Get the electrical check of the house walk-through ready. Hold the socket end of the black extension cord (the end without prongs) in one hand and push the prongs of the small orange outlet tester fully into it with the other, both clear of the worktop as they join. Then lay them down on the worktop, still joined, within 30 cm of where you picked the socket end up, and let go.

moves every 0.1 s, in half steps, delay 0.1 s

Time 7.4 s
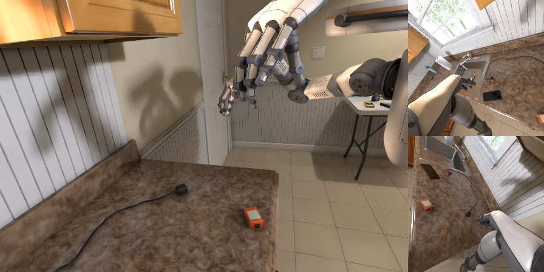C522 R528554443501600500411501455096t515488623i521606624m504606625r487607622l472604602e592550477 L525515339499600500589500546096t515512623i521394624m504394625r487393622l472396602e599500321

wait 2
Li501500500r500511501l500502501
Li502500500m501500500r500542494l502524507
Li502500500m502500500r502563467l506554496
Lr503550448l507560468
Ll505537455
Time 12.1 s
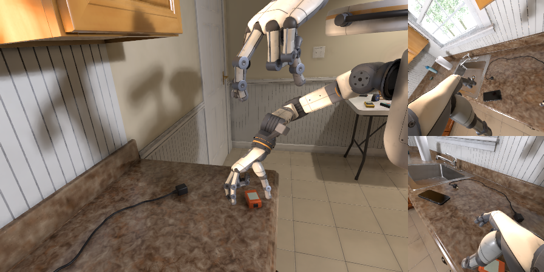C522 R525601383506588453401500487086t515496624i524597626m506597625r490540566l479539560e583565466 L525515339499600500589500546096t515512623i523394624m506394625r490460566l479461560e599500321

R502500507
R504500520500502500500
R507500536500504500500
R510500554500504500500
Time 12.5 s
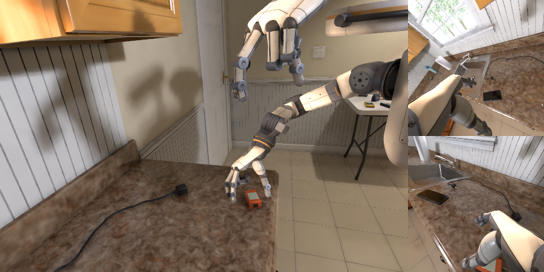C522 R526601387505588453401500488086t515496624i524597626m506597625r490540566l479539560e586561470 L525515339499600500589500546096t515512623i523394624m506394625r490460566l479461560e599500321

R512500561500506500500e538458539
R511500552e544486527
R509502543500504500500
R505502529
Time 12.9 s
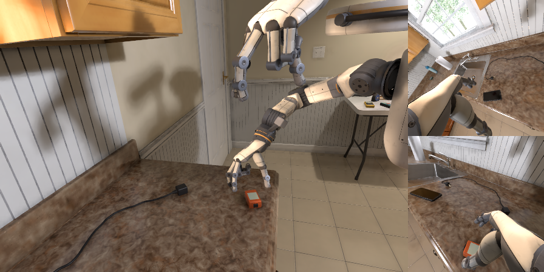C522 R528601398504588453400500492086t515496624i524597626m506597625r490540566l479539560e594556476 L525515339499600500589500546096t515512623i523394624m506394625r490460566l479461560e599500321

hold
R499500502
hold
hold
hold
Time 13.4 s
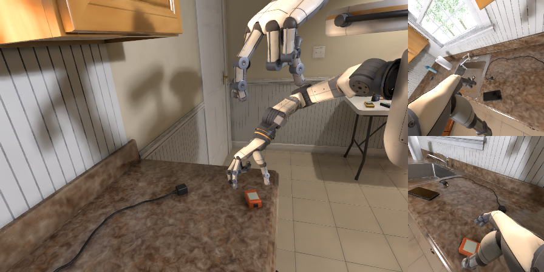C522 R528601400503588453400500492086t515496624i524597626m506597625r490540566l479539560e596556477 L525515339499600500589500546096t515512623i523394624m506394625r490460566l479461560e599500321

R501502503t500512500i500489500m500488500
R501508503
R503520505t500510500i500490500m500495500
R503532509t500513500i499495500m500494499r500500499l500500499
R504538506t500502500i500498500m500498500r500501500l499500500
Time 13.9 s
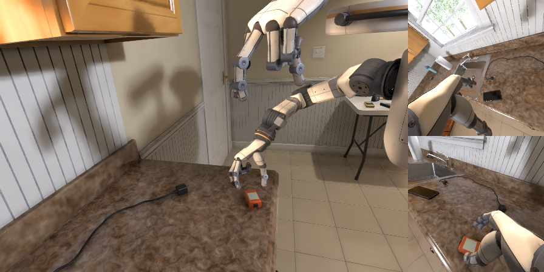C522 R529604401504588453400500492063t515508625i524585626m506587625r490540566l479539560e597557476 L525515339499600500589500546096t515512623i523394624m506394625r490460566l479461560e599500321

R504538499500498500500t501516499i499492500m500490499r500500499l500500499
R502534494t500496500i500500499m500500501r500500501l500500501
R500530494i500502500
R499518496m500504500
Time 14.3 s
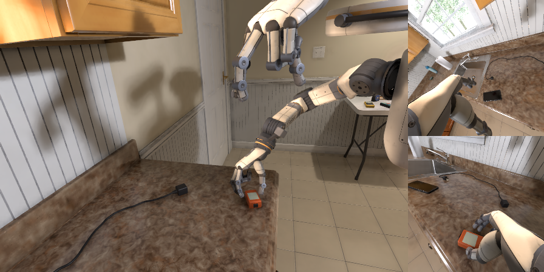C522 R529611401504588453400500491047t516518624i523580626m506580625r490540565l479539559e598560475 L525515339499600500589500546096t515512623i523394624m506394625r490460566l479461560e599500321

R501508498
hold
hold
R500500500
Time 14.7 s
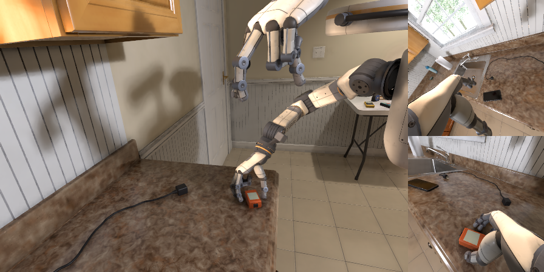C522 R529613400504588453400500491060t515510625i523584626m506584625r490540566l478539560e598562475 L525515339499600500589500546096t515512623i523394624m506394625r490460566l479461560e599500321

hold
Rt500506500i500496500m500495501
hold
Ri500496500m500495500
Rt500504500i500495500m500494500
Rt500504500i500495500m500494500
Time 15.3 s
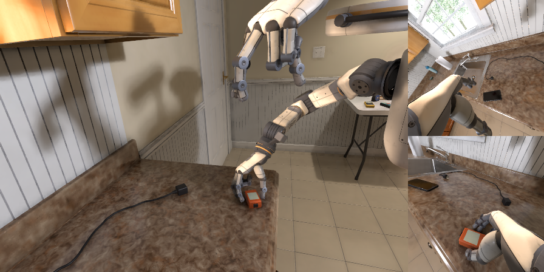C522 R529613400504588453400500491050t515515625i523580626m506579626r490540566l478539560e598562475 L525515339499600500589500546096t515512623i523394624m506394625r490460566l479461560e599500321

Rt500504500i500495500m500495500
Rt500504500i500494500m500494500
Rt500505500i500494500m500494500
Rt500505500i500494500m500494500
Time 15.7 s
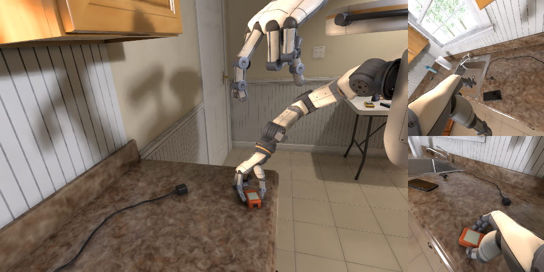C522 R529613400504588453400500491038t515520625i523573626m506571626r490540566l478539560e598562475 L525515339499600500589500546096t515512623i523394624m506394625r490460566l479461560e599500321

Rt500500499i500494500m500500499
Rt500506498i500497499m500496498l501500499
Rt501519496i499493498m500491497r500500497l501500498
Rt503530492i499488496m500487495l501500497
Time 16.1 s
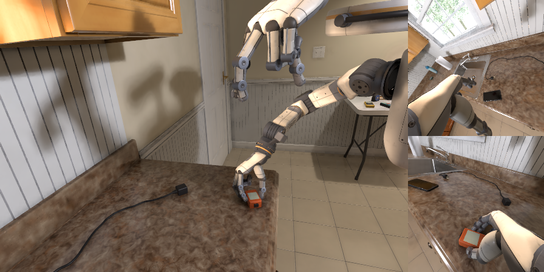C522 R529613400504588453400500491035t515520624i524569626m506569625r490540566l479539560e598562475 L525515339499600500589500546096t515512623i523394624m506394625r490460566l479461560e599500321

Rt503532491i498486496m500485495r500500497
Rt503531490i498485495r500500497l501500497
R500498500r500500497
R500494500i499485496m499485494r500500497l500500498
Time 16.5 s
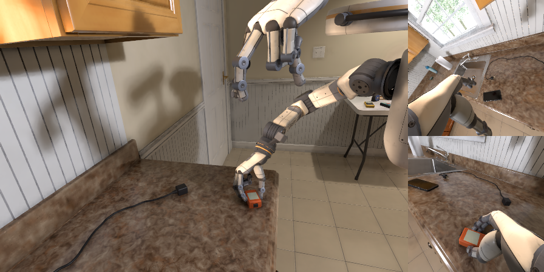C522 R529613400504588453400500491032t515522624i523569625m507569625r490540562l479539556e598562475 L525515339499600500589500546096t515512623i523394624m506394625r490460566l479461560e599500321

R500482500r500500497l500500498
R499472497500498500500
R496468494500490500500m499484494r500501497l500501498
R492472491500482500500
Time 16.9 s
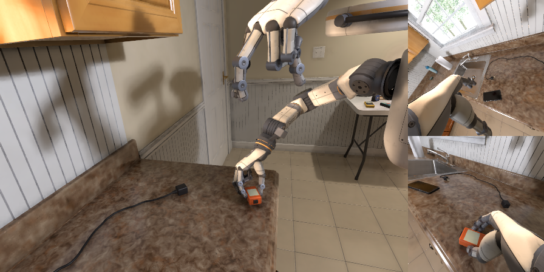C522 R529608400505588453401500488032t515522624i524569625m506569625r490540559l479540553e596558476 L525515339499600500589500546096t515512623i523394624m506394625r490460566l479461560e599500321

R488482484501474498500
R488494479501468498500r499501499l500501499
R483498482500466500500
R482498486499466502500
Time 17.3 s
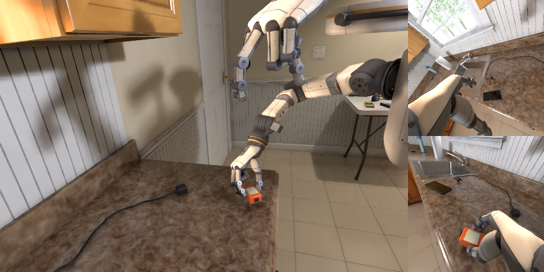C522 R527606397515588456405501469032t515522624i524569625m506569625r490541557l478541552e588549476 L525515339499600500589500546096t515512623i523394624m506394625r490460566l479461560e599500321

R482498484499466502500r500501499l500501499
R485500481500464500500
R484498478500464500500
R484498478499464502500
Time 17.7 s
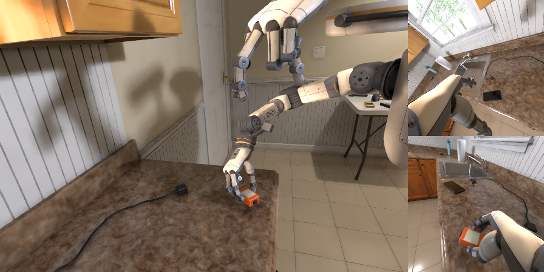C522 R523606393527588461418501443032t515522624i524569625m506569625r490542556l478542551e580557468 L525515339499600500589500546096t515512623i523394624m506394625r490460566l479461560e599500321

R486498479499464502500
R486500479500464500500
R484500478502464501500
R484500478501464503500
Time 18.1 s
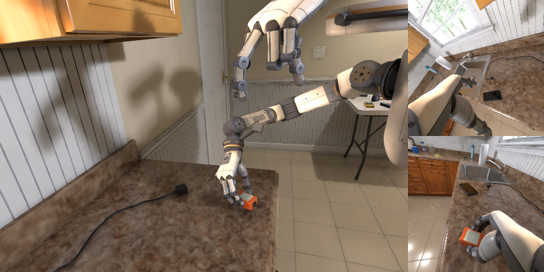C522 R520606388537588470436500423032t515522624i524569625m506569625r490542556l478542551e573564457 L525515339499600500589500546096t515512623i523394624m506394625r490460566l479461560e599500321

R486498479499466502500
R485498481500466500500
R485500481500466500500
R486502479499466502500
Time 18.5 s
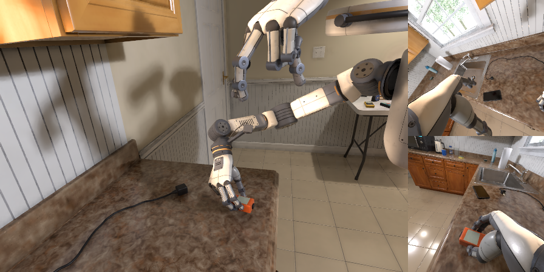C522 R517606384543588480459500409032t515522624i524569625m506569625r490542556l478542551e564565444 L525515339499600500589500546096t515512623i523394624m506394625r490460566l479461560e599500321

R487506481501468503500
R490512486502476501500
R495522490500486500500
R497530495500494500500
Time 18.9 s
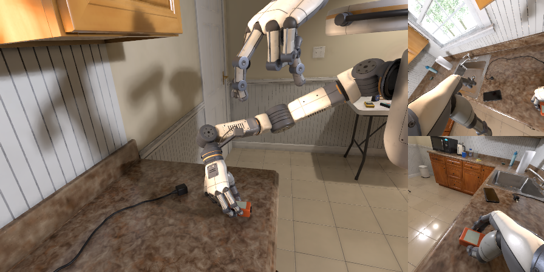C522 R515608381546588489476500403032t515522624i524569625m506569625r490542556l478542551e558563432 L525515339499600500589500546096t515512623i523394624m506394625r490460566l479461560e599500321

R498528499
R500522500
R500514500
R500508500
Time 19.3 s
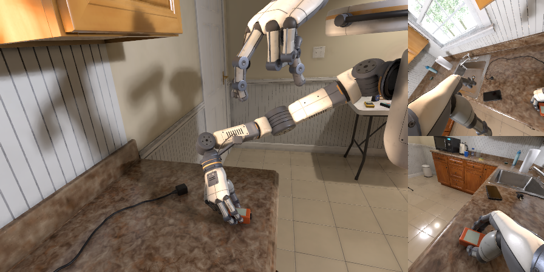C522 R515613381546588489477500403032t515522624i524569625m506569625r490542556l478542551e558563430 L525515339499600500589500546096t515512623i523394624m506394625r490460566l479461560e599500321

hold
R500500500500498500500
hold
hold
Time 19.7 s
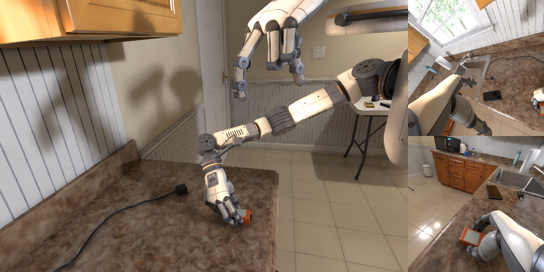C522 R515613381546588489478500402032t515522624i524569625m506569625r490542556l478542551e558563430 L525515339499600500589500546096t515512623i523394624m506394625r490460566l479461560e599500321

Rt503523494i498488497m500488496r500501500
R500498500t501508499i499496499m500496499
Rt500499500i500501500m500501500r500499500
Rt499497500i500503500m500503500r500499500
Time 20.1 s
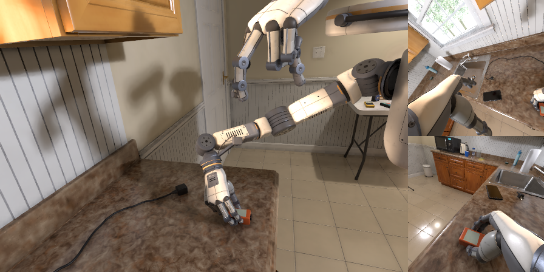C522 R515613381546588490478500402035t516520625i524570626m507570626r490542556l478542551e558563430 L525515339499600500589500546096t515512623i523394624m506394625r490460566l479461560e599500321

Rt500496500i500505500m500505500
R499498502t500485499i500516499m500517499r500500503l500498504
R499488502t500480500i500521500m500522500r500499503l500499503
R500476500t500485500m500516500r500499507l501498505
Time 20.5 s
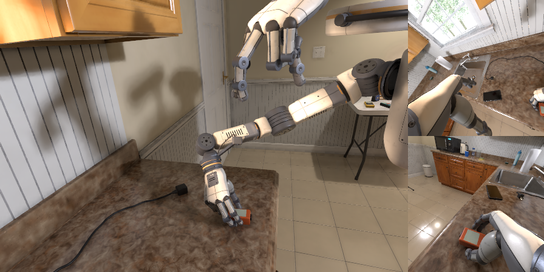C522 R515613381546588490478500402056t516511624i524581625m507582625r490541558l478541553e558563430 L525515339499600500589500546096t515512623i523394624m506394625r490460566l479461560e599500321

R499460502500504500500l500500503
R496452505500508500500l500500503
R491462510499516497500r500500502l500500502
R486476517499526497500r500500502
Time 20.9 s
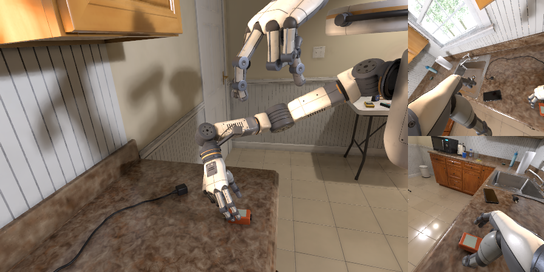C522 R514604382545588486471500404079t515500625i524593626m507593626r490540564l478540557e558562435 L525515339499600500589500546096t515512623i523394624m506394625r490460566l479461560e599500321

R482490522499532497500t500501500r500500502l501500501
R480496523499534497500l501500501
R480500523499536497500
R480500523499538497500l500499501e522500543
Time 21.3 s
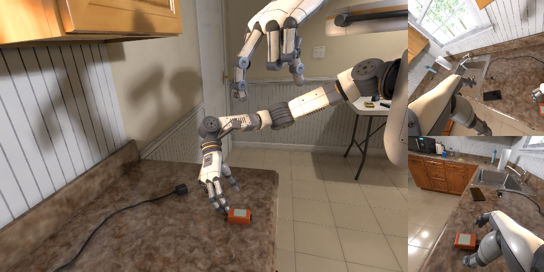C522 R510602386542587476451500413078t516500625i524593626m507593626r490540566l479540559e561563441 L525515339499600500589500546096t515512623i523394624m506394625r490460566l479461560e599500321

R480500523496538499500
R482500524496536499500
R482500524499536497500
R480498523499536497500
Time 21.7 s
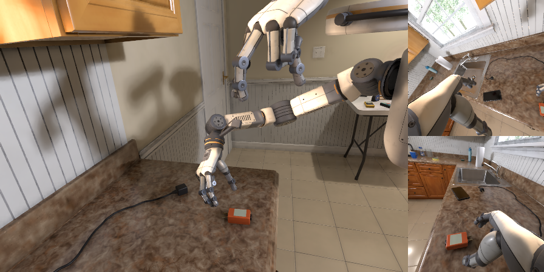C522 R505602391534586462426499432078t516500625i524593626m507593626r490540566l478539559e567563451 L525515339499600500589500546096t515512623i523394624m506394625r490460566l479461560e599500321

R480500523499536497500
R482500522499536497500
R482500522498538499500
R481500521496538499500
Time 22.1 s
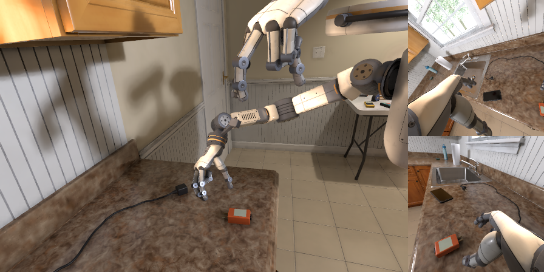C522 R501602396523585453410500456078t516500625i524593626m507593626r490540566l478539559e572562458 L525515339499600500589500546096t515512623i523394624m506394625r490460566l479461560e599500321

R482500522496536499500
R482498524498536499500
R482498522498536499500
R481500519496538499500
